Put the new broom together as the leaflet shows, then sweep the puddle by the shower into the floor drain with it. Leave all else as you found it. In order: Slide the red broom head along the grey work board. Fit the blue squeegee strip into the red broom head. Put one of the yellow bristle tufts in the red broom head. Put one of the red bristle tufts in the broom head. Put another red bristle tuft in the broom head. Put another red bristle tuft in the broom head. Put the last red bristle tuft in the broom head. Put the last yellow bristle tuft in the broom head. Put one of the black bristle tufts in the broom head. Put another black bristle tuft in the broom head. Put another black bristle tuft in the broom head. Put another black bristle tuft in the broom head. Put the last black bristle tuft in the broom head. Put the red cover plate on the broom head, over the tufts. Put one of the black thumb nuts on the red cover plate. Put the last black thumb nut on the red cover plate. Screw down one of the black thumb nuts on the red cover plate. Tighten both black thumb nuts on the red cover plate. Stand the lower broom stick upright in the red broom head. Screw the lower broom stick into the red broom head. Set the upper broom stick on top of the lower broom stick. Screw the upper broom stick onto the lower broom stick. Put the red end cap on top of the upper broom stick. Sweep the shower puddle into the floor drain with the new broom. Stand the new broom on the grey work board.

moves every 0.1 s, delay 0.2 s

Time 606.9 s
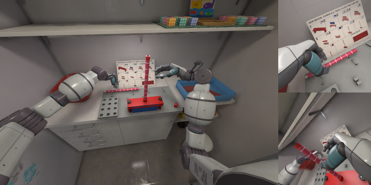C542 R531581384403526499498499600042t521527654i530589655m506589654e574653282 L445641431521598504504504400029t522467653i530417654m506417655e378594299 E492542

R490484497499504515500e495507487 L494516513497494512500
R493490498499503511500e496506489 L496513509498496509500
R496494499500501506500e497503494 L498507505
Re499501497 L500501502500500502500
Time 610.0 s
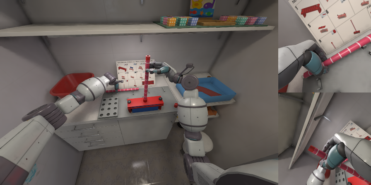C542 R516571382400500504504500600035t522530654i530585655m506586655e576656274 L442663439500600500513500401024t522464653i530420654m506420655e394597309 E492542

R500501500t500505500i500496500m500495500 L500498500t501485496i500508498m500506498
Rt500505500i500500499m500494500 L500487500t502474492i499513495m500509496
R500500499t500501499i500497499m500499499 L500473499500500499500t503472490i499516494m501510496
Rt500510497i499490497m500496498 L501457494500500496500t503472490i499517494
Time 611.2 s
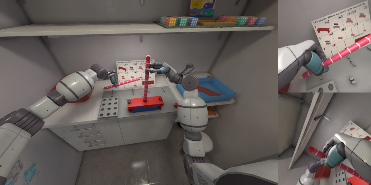C542 R516571382400499504504500600019t522538653i530576655m506578654e576656273 L447632424530595505514501401019t522462653i529422654m506422654e374594296 E492542

R500501500 L510460468502501479500
R500502500 L511457470502500479500
L512457471502500479500e483502476
L512454473502500480500
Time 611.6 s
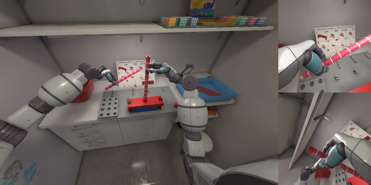C542 R516571382400499504504500600019t522538653i530576655m506578654e576656273 L452614409557581508513501401019t522462653i529422654m506422654e362597282 E492542

L512453476502501480500
L513451479502501481500
L513451482502500482500
L514449484502500483500
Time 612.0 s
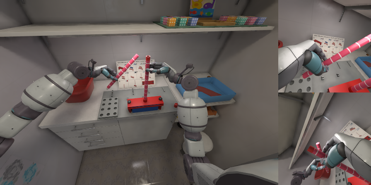C542 R516572382400499504504500600019t522538653i530576655m506578654e576656273 L457597400575566511514500401019t522462653i529422654m506422654e358597276 E492542

L515450486502501483500e499500498
L515448487502501483500
L514448487502500484500
L514449487502500484500
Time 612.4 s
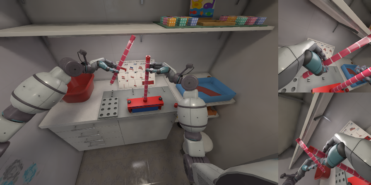C542 R516572382400499504504500600019t522538653i530576655m506578654e576656273 L463576393588546512513500401019t522462653i529422654m506422654e357598273 E492542

L515449486502500484500
L515449487502500484500
L516449487502500484500
L520450489502500486500
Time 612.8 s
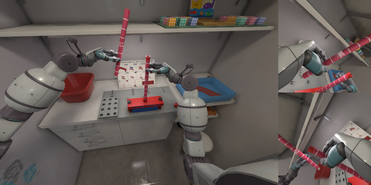C542 R516572382400499504504500600019t522538653i530576655m506578654e576656273 L469554387596525513513500401019t522462653i529422654m506422654e358599275 E492542

L524451491502500488500e517502523
L530453494502500491500e522498530
L535456496501500494500
L539457499
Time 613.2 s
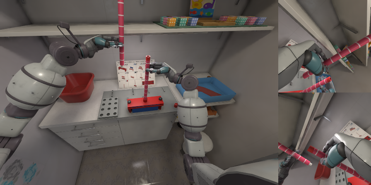C542 R516571382400499504504500600019t522538653i530577655m506578654e576656273 L478530382599504513513500401019t522462653i529422654m506422654e366600284 E492542

L542461501500500498500
L546468502
L547476503
L542487504e532492528
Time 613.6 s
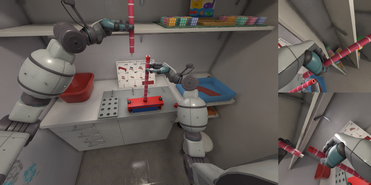C542 R516572382400499504504500600019t522538653i531577655m506578654e576656273 L494514381599500513513500401019t522461653i529422654m506422654e380595300 E492542

L533497503
Rt501527490i499481493 L518502502
hold
hold
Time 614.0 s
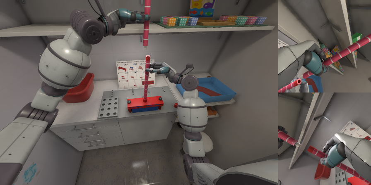C542 R515572382400499504504500600019t522538653i531577655m506578654e575656273 L509509382599500513513500401019t522461653i529422654m506422654e390594309 E492542

hold
L500500500
L501502500
L501507500
